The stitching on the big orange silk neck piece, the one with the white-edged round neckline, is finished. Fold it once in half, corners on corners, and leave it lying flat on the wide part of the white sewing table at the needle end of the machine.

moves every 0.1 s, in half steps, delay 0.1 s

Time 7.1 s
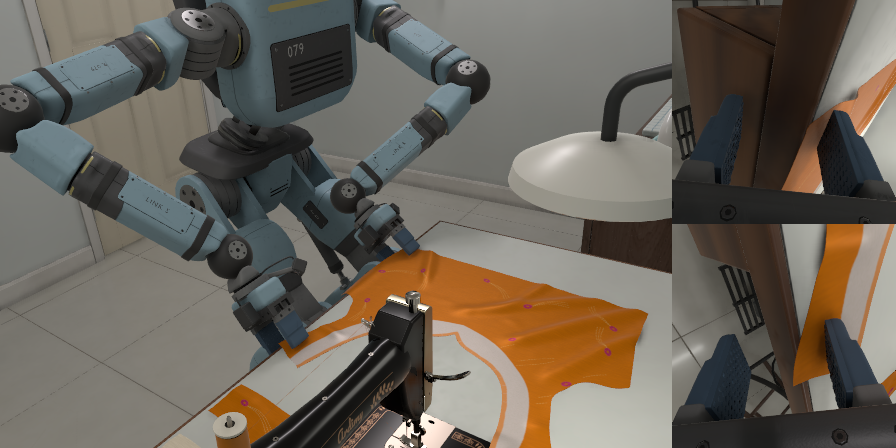C526 R469661459550579463563438453055e371559476 L526662530562563454550423462056e571589603

R500506500
R500508500
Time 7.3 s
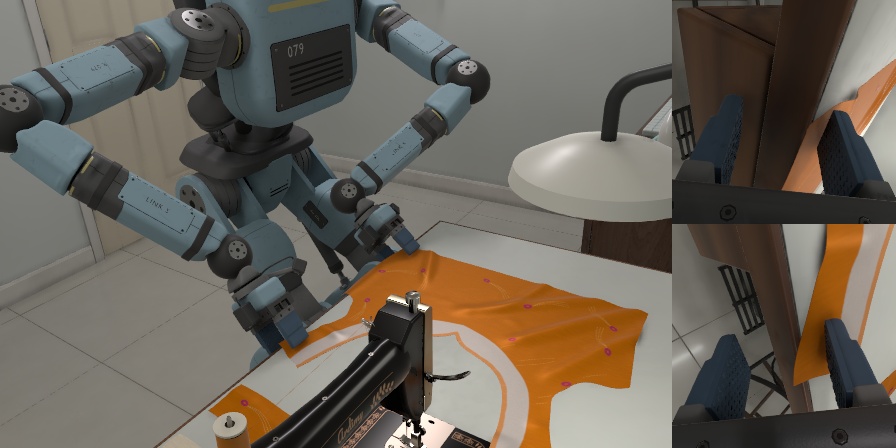C526 R469661459550578463563438453055e371559476 L526662530562563454550423462056e571589603

hold
hold
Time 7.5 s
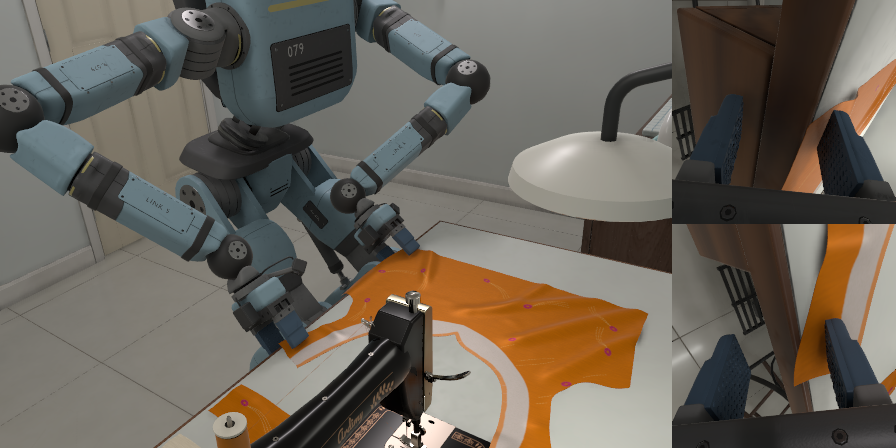C526 R469661459550578463562438453056e371560476 L526662530562563454550423462055e571589603

R492508505e493506507 L493504507
R484506512e484508512 L486504511
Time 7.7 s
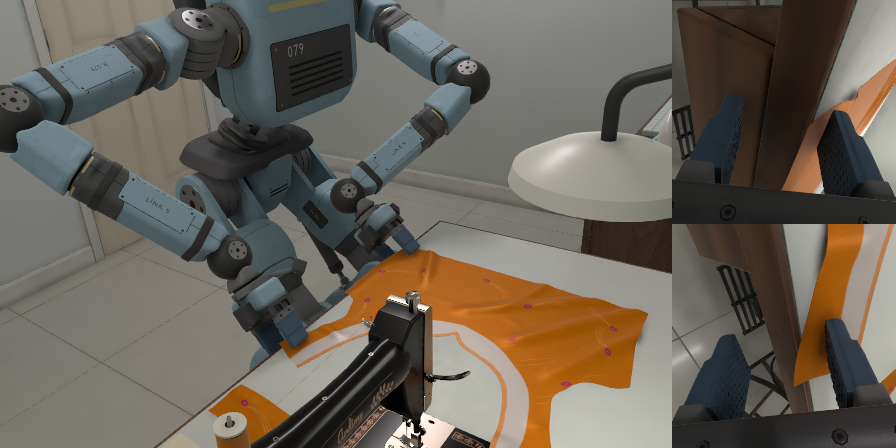C526 R469661459550578462562437453056e371560476 L526662530562563454550423462056e571589603

R481506514e484506512 L484504512
R483504511e486498508 L485502510
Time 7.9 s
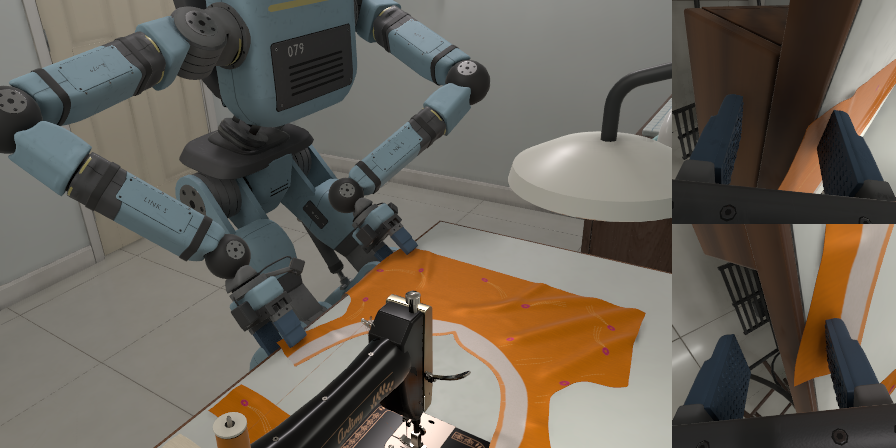C526 R468661460550578462562437453056e369560477 L524662531562563454550423462055e570589603

R492494505e492492505 L492490505
R500482500e493490504 L498478501
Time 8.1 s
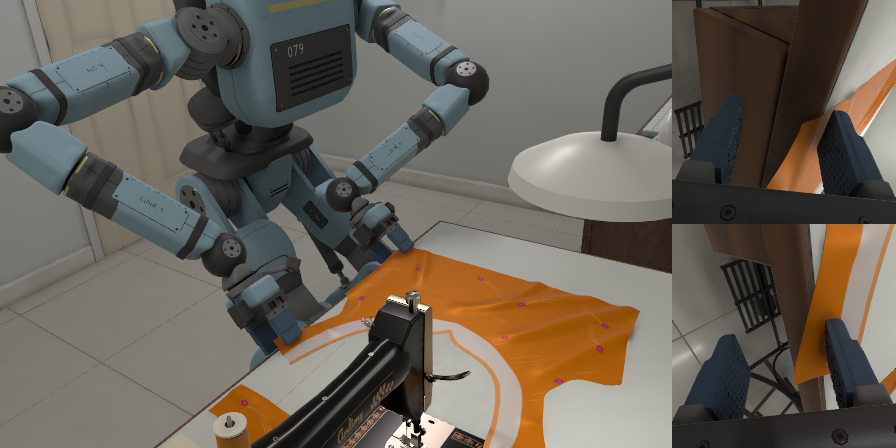C526 R466661461550578463562438453056e367560478 L523662532562563454550423462055e570590603

R509472492 L508470495
R516472488 L514470492
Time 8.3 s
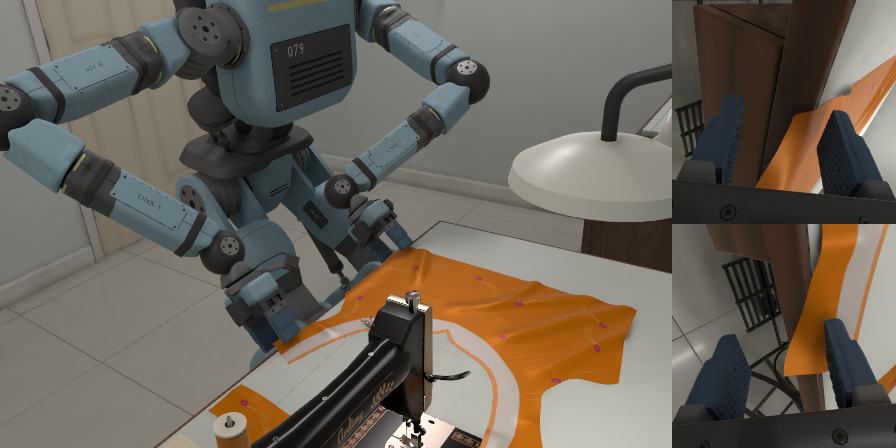C526 R466660461550578463563438453055e366559478 L523660532562564454551423461055e570588603

R514482492 L510482494
hold
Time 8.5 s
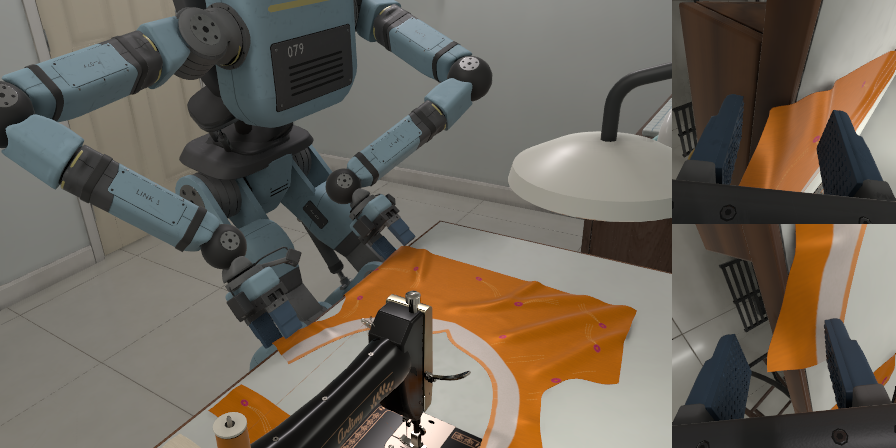C526 R467657460549579463563438453055e366558478 L524657531562564454551423461055e572586603

hold
R500500500500498500460 L499500498500500500460
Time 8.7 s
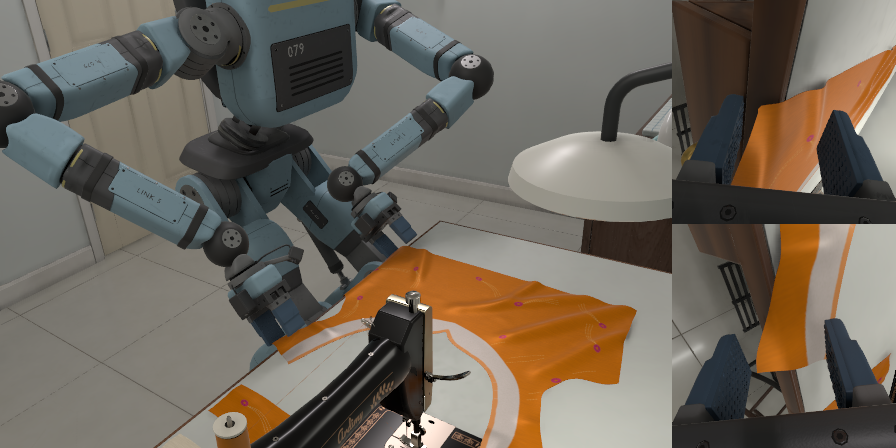C526 R468656460549579463563438453055e366558478 L525656531562564454551423461055e572586603

R500500500500500500460 L500500500500500500460
R499500498500500500460 L500500500500500500460
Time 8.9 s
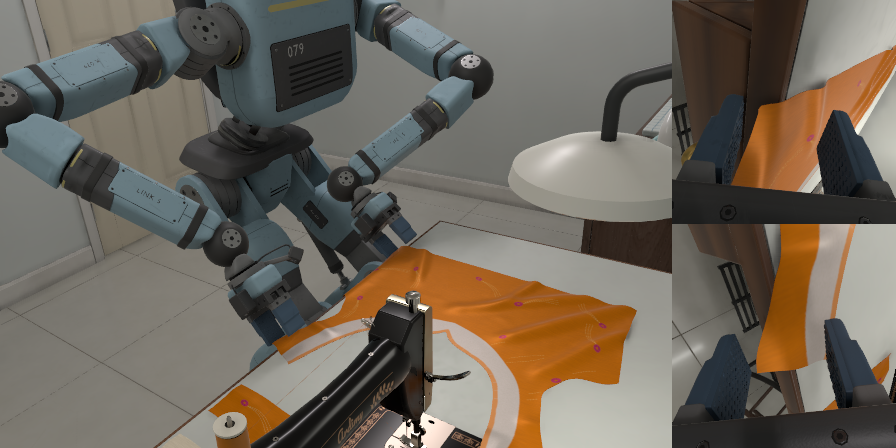C526 R468656460550579463563438453054e366558478 L524656531562564454551423461055e572586603

R500500500500500500468 L500500500500500500464
hold
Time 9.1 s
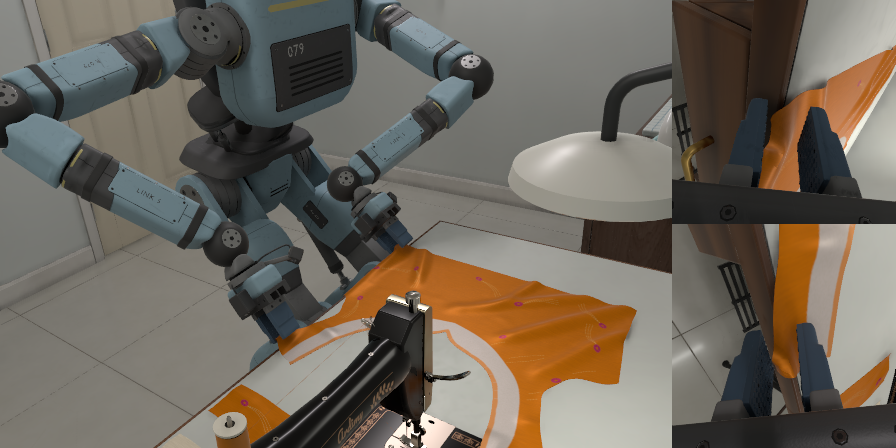C526 R468656460550579463563438453014e366558478 L524656531562564454551423461015e572586603

hold
hold
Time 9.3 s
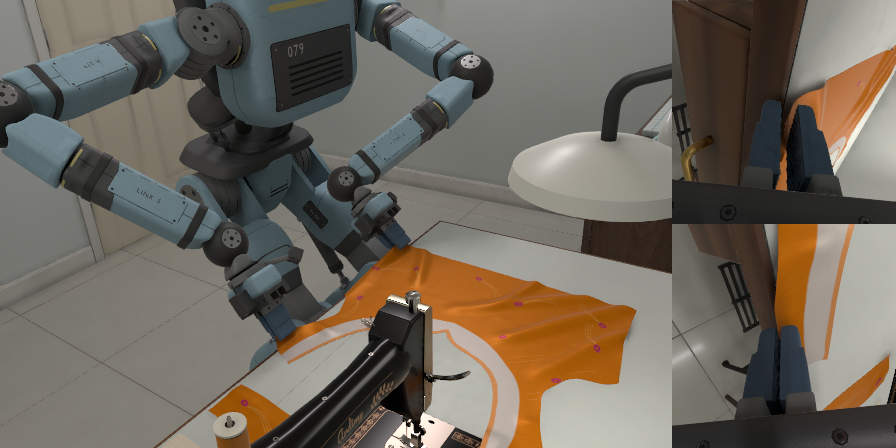C526 R468656460550579463563438453002e366558478 L524656531562564454551423461002e572586603

hold
hold
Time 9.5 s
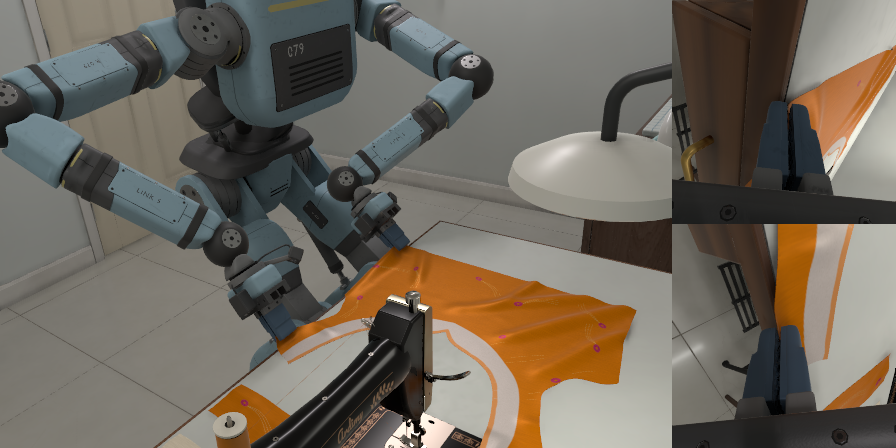C526 R468656460550579463563438453002e366558478 L524656531562564454551423461002e572586603

hold
hold
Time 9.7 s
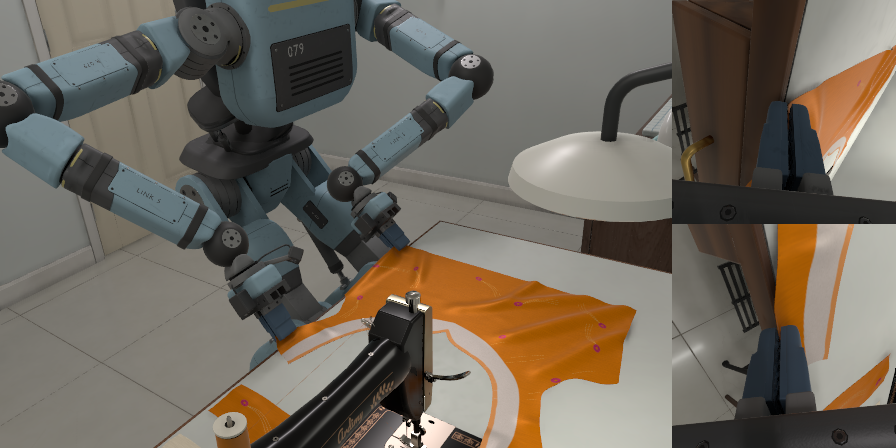C526 R468656460550579463563438453002e366558478 L524656531562564454551423461002e572586603

hold
hold
R499492503502500503500 L499490506
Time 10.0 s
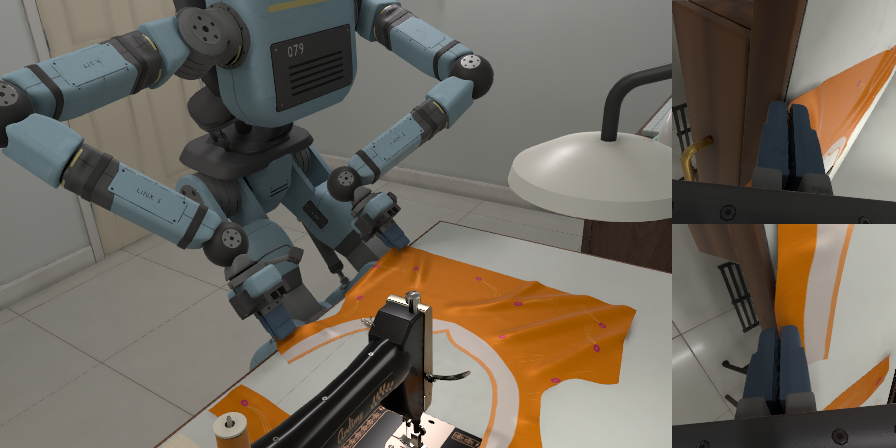C526 R468656460550579463563438453002e366558478 L524656531562564454551423461002e572586603

R500480507505500508500 L499478510501500502500
R501466513510502515500 L500466514
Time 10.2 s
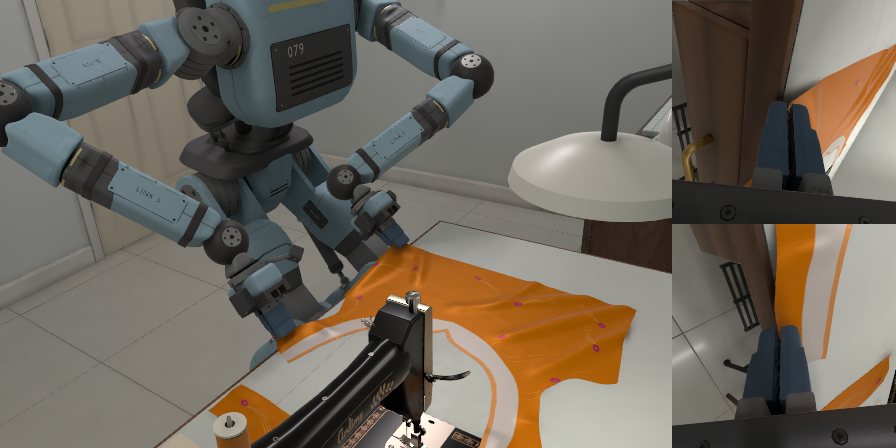C526 R468655460548580464564440452002e366558478 L524655532561564454551423461002e573586603

R500454519513502518500 L500454519502500503500
R499446522517502520500 L501444521502502503500e526466507
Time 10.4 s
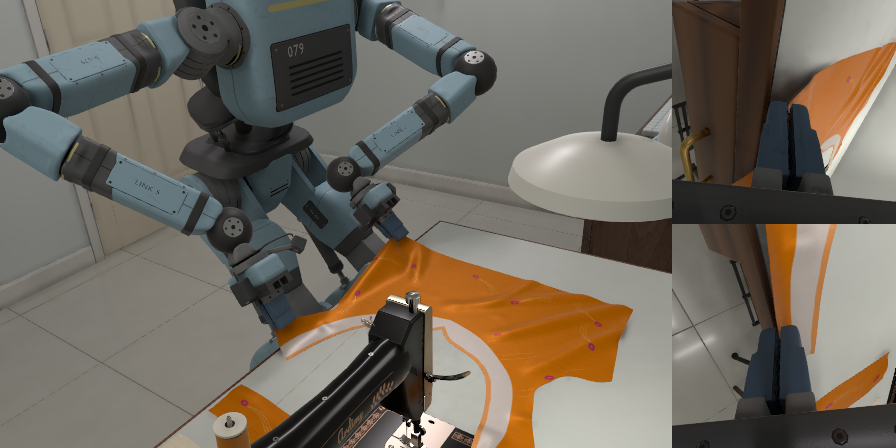C526 R468650462543584467567446449002e365556479 L524650534561565454552424460002e574584604

R500438523519502523500 L498436523502502503500e526462507
R500432526519502526500 L499430524502502503500e527460509
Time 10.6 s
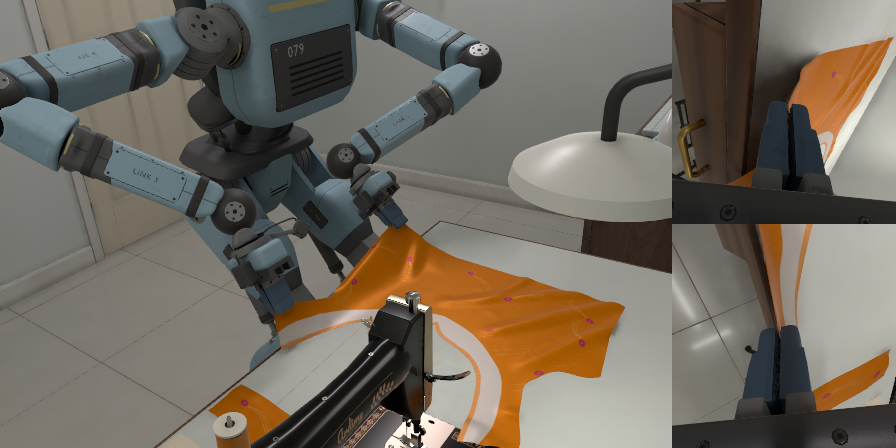C526 R468644464536589472571455445002e365554479 L524644536559566454552425459002e577581605

R500428526519502526500 L500428526502502503500e525460510
R500424526519502523500 L500424526502502503500e524460511
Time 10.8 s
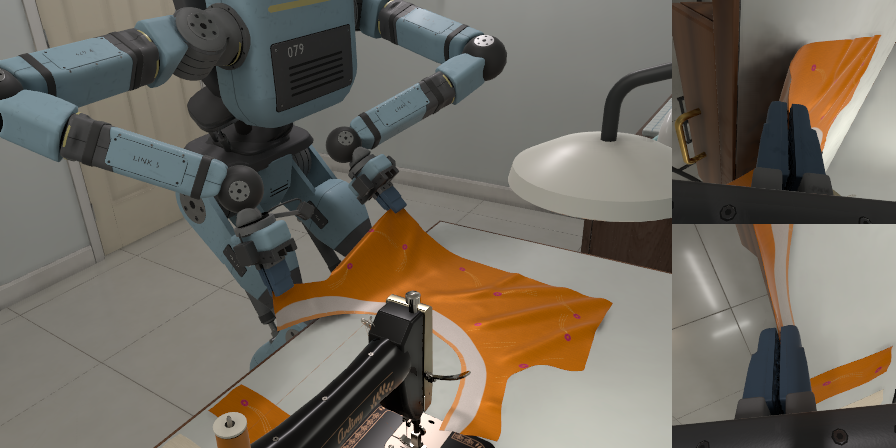C526 R468636467526594479574466442002e364552479 L524636539558568454553426458002e580576606

R500420526518502522500 L499420524e524460511
R500418526517502520500 L499420524501502502500e521460511
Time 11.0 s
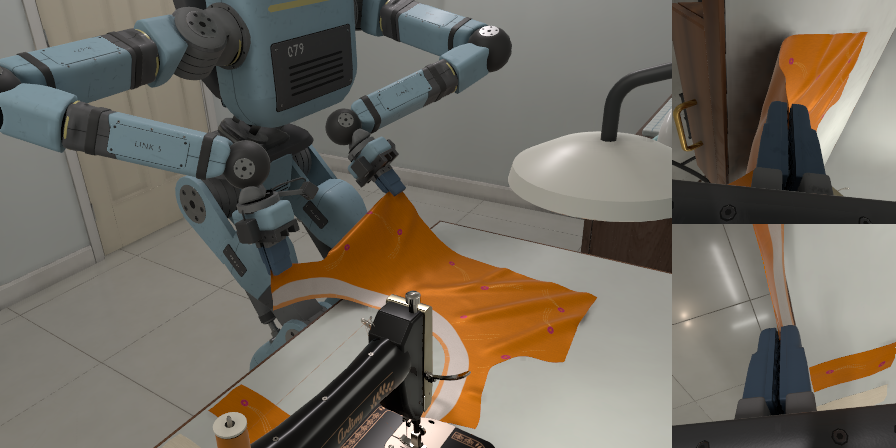C526 R468627470518597485576476440002e364552479 L524627542557569454554427457002e583572607

R500422523516504518500 L499422524504502502500e518460510
R500432519513504518500 L498430520
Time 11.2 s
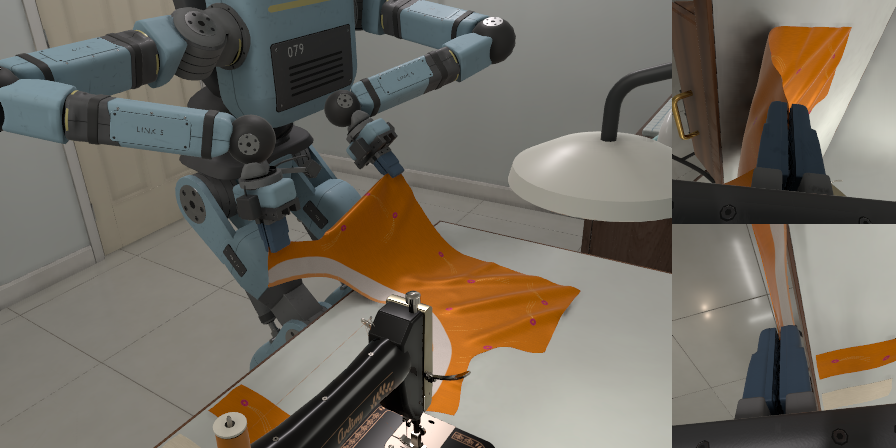C526 R468618473511599491577486438002e365552479 L524618545556569454554428457002e585567608

R501444516511502514500 L499444517501502502500
R501468509 L501470509
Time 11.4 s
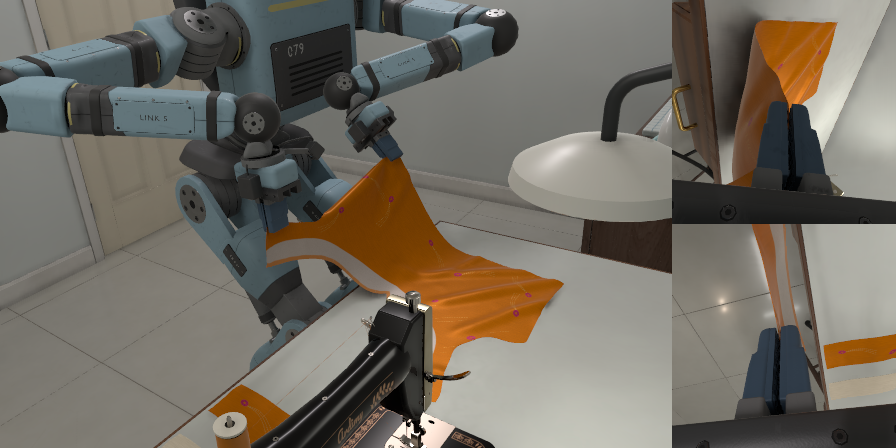C526 R468611475505600496577494437002e366552478 L523611547555570455554429455002e587563609

L501490502
hold
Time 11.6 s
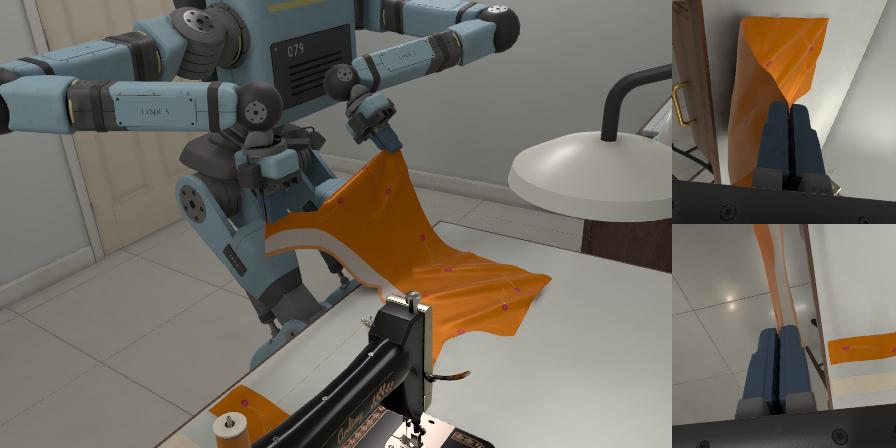C526 R468608476503600497577496436002e367552478 L523608548554570454554429455002e588562610

R499502498
hold
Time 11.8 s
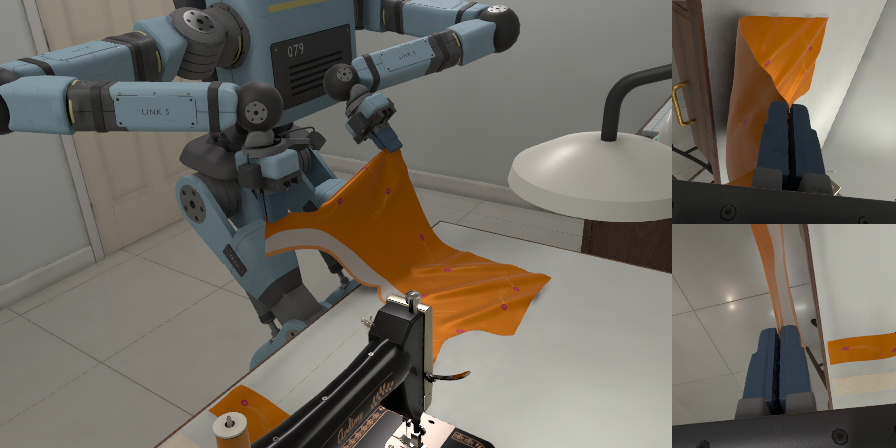C526 R468609476503600497577496436002e367552478 L523608547555570454554429455002e588562610

R500500500
hold
R500500500501500502500
